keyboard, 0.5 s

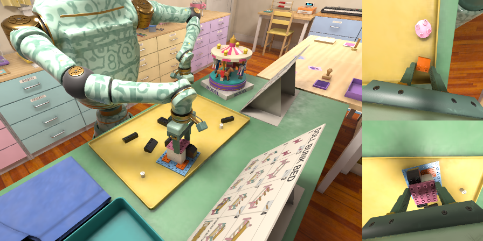R -3 505 502, 0 100 1, -52 1 -86, 63. L 12 566 972, -1 100 0, -53 0 85, 38. Base. Camera 598, -1 62 78, 100 1 0

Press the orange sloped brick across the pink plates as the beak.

R> f13 x10 L> x38
